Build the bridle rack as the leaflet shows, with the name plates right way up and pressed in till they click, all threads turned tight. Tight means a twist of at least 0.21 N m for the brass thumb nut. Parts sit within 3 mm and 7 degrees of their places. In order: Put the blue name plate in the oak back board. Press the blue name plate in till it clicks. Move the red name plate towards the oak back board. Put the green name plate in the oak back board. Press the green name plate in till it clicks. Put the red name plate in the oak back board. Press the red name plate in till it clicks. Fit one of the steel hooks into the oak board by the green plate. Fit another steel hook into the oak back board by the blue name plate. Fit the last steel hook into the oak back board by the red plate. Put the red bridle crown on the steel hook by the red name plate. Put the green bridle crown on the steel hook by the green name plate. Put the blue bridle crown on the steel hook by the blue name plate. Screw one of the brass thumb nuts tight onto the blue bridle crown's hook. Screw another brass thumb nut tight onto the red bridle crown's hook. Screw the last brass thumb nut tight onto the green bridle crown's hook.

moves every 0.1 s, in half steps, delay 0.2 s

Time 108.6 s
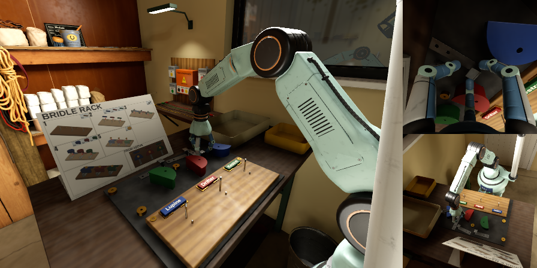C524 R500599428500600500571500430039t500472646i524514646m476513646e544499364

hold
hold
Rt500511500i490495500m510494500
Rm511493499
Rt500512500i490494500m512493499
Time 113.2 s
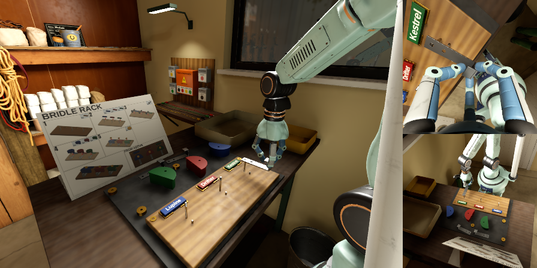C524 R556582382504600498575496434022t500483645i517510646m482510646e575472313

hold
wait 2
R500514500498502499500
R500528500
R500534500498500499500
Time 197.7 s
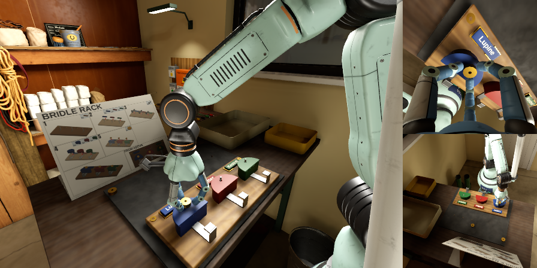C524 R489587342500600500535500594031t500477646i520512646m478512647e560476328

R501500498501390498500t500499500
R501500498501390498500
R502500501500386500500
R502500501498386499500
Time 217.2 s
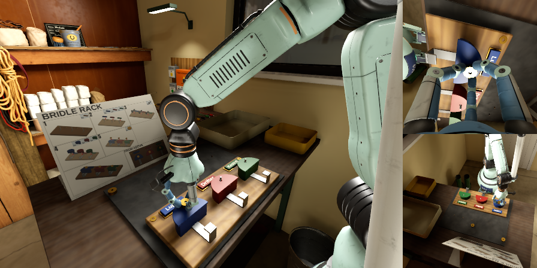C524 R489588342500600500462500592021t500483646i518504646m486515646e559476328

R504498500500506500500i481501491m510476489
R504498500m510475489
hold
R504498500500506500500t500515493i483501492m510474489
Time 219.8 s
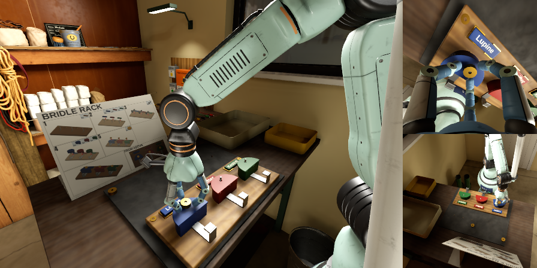C524 R489588343500600500555500583036t500474646i522513647m477513647e560476328

R489484564515424519500
R486500575524410523500
R485506577534408526500
R487508576544410524500
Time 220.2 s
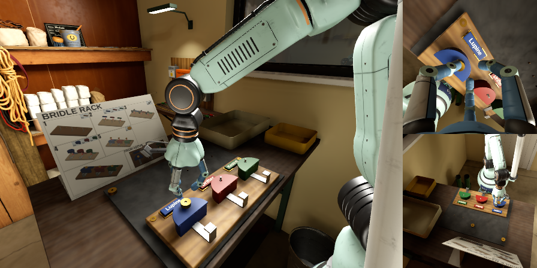C524 R487581351491600505526498596038t500473646i523513647m477513647e565475327

R487510576549412517500
R484512579550410502500
R483514581548410488500
R480514582538412476500
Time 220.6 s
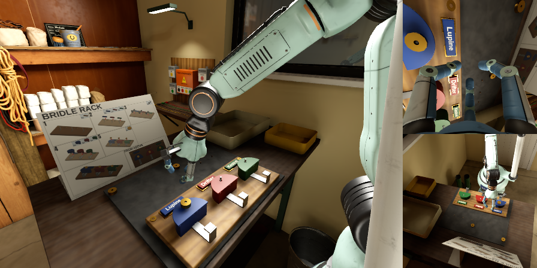C524 R483582368467592519464469588038t500473646i523513647m476513647e569474326

R482514578528418465500
R482514578517416457500
R478514581506412452500
R478514581496412454500
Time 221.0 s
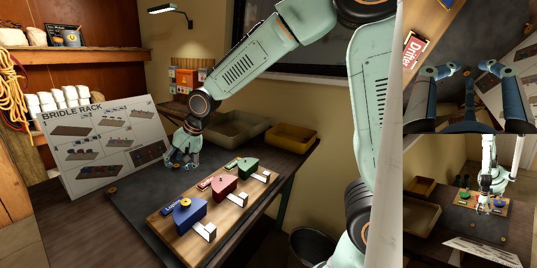C524 R480585385468592523415461537038t500473646i523513647m476513647e560477333

R480514577490412457500
R485512564487424467500
R487512549488440479500
R492510530495466488500
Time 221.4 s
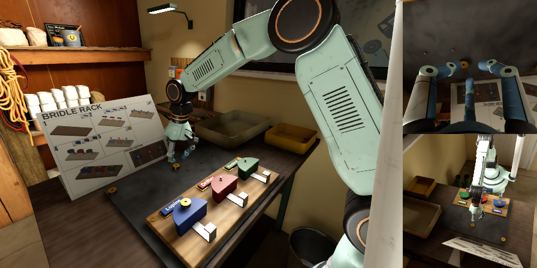C524 R476588402491599507404493474038t500473646i523513647m476513647e543489348

R497508512
R500506500502498501500
R501504498
R500502500
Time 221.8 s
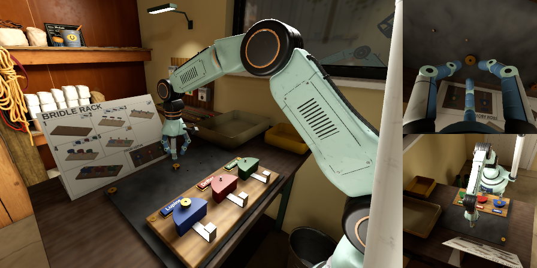C524 R475591409501600500415500448038t500473646i523513647m476513647e536498355

hold
hold
R500504500500468500500
R500508500500436500500
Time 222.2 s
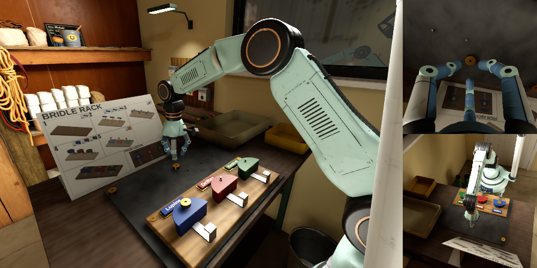C524 R475591409500600500415500448038t500473646i523513647m476513647e536497355

R500518500500430500500
R500526500500440500500
R500534500500464500500
R500540500
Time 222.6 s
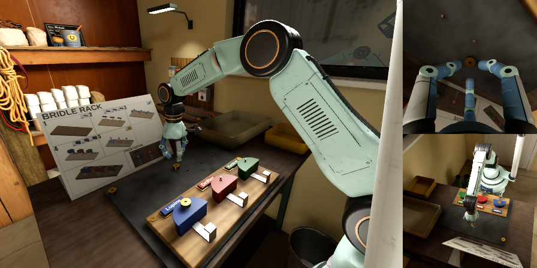C524 R475594409500600500443500418038t500473646i523513647m476513647e536498355

R500540500
R500534500
R499518502
R500506500
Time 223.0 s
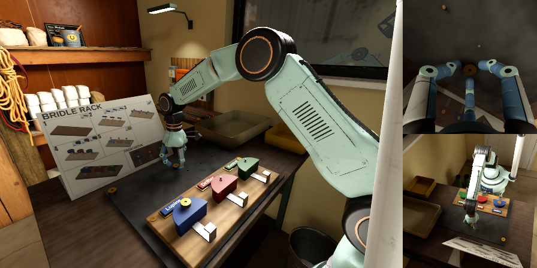C524 R475602409500600500452500412038t500473646i523513647m476513647e534501357

hold
hold
Rt500506500i495497500m505497500
Rt500502499i498499499m502499499
Rt500505499i493496498m507496498
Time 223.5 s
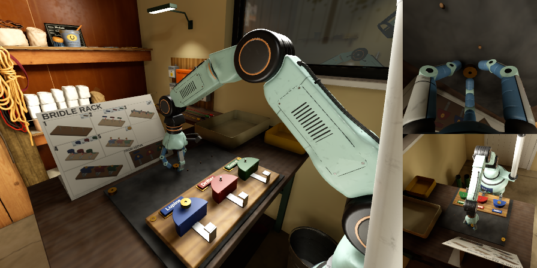C524 R475604409500600500452500412037t500473646i523513647m476513647e533501358

Rt500504500i496498500m504498500
Rt500503501
Rt500503501i498499501m498501501
Rt500499500i501500500m500501500
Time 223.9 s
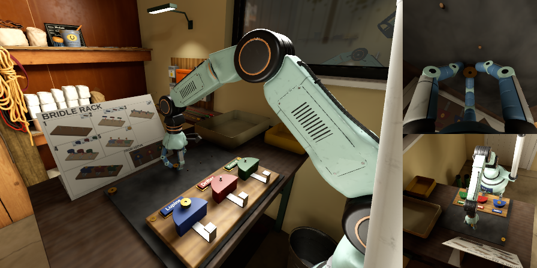C524 R475604409500600500452500412025t500479646i518510646m482510646e533501358

Rt500503498i496498498m505497498
Rt500506497i493496496m509495496
Rt500503499i496498498m505497498
R500496500t500503499i495497498m505497498
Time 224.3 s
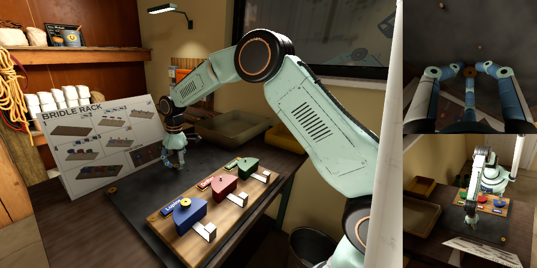C524 R475604409500600500452500412024t500480646i517510646m482510646e533501358

R501476498t500504499i494497498m506497498
R504450495502496501500t500505498m507496497
R520430481511482510500i493497497
R541424462523468520500i493496497
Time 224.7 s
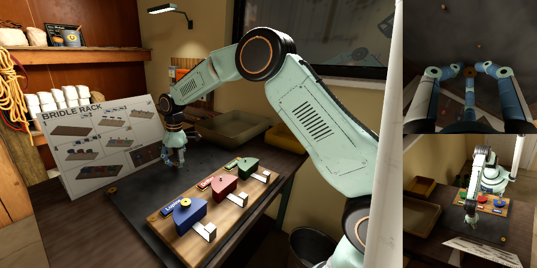C524 R475600408500600500452500412023t500480646i517509646m483510646e534501357

R561432443537454529500t500506497i492495496m508495496
R574448429547444532500t500507497i491495495m510495495
R580464423544440519500i490495495
R580476423533438501500
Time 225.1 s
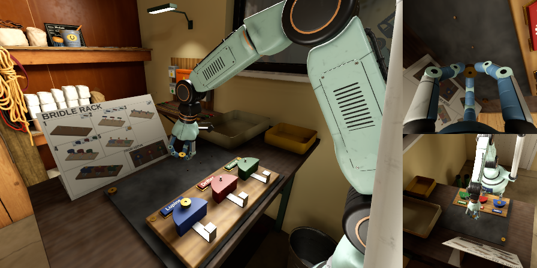C524 R484585400480596519476514404022t500481646i517509646m483510646e550484343

R579484425508436475500
R577488429483436452500
R570492434473440447500
R560496440472444453500
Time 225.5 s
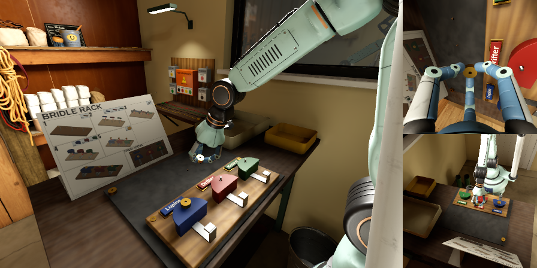C524 R501580383475594523523529407022t500481646i516509646m483510646e572473324

R547500454478456467500
R534500467486470482500
R518504482493486492500
R505508494
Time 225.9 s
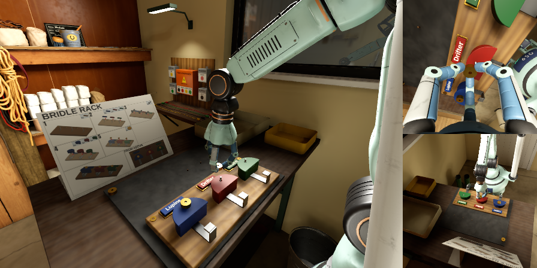C524 R514580371498600502561503421022t500481646i516509646m483510646e573473323

R500508500
hold
hold
R500500500
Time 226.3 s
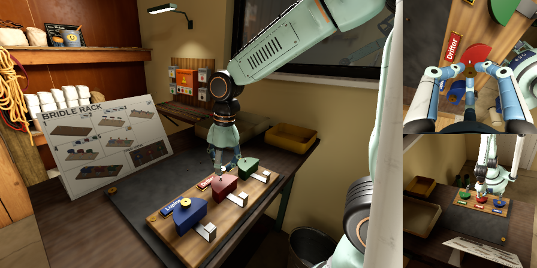C524 R515581370500600500564500423022t500481646i516509646m483510646e573473323

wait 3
R500512504
R499524506
R499522502
R499512497
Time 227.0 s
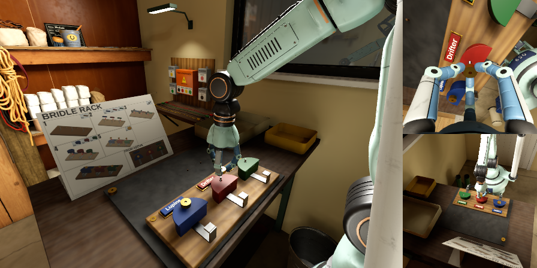C524 R515582370500600500564500423022t500481646i516509646m483510646e573473324

R500508496
R501508498
R500506500
hold
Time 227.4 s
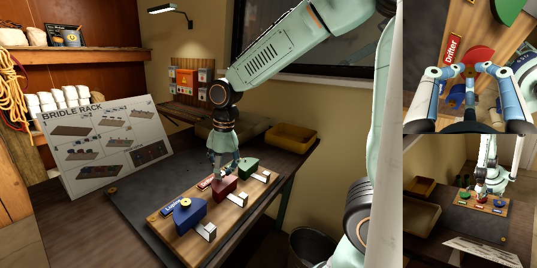C524 R515585370500600500564500423022t500481646i516509646m483510646e571474325

hold
R500504500
R500508500
R500506500
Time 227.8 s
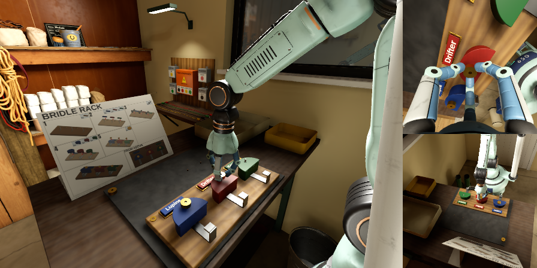C524 R515586370500600500564500423022t500481646i516509646m483510646e571474325

R500502500500508500500
R500502500500546500500
R500502500500588500500
R500500500500608500500i490497496m509493496
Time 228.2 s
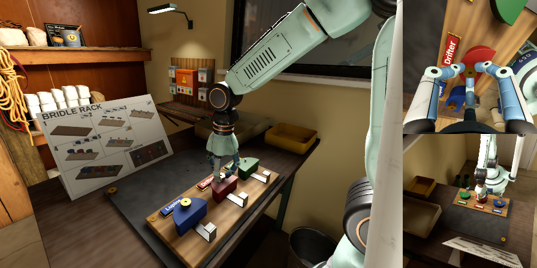C524 R515587370500600500558500419022t500481646i517509646m484510646e570474326

R500500500500610500500
R500502500500612500500
R500502500500612500500
R500500500500612500500
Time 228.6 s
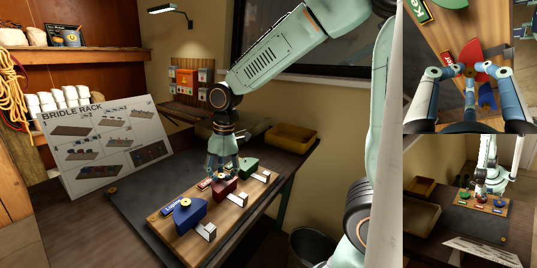C524 R515587370500600500484500401022t500481646i517509646m484510646e570474326

R500500500500612500500
R499502502500612500500
R499502502500614500500
R500500500500614500500
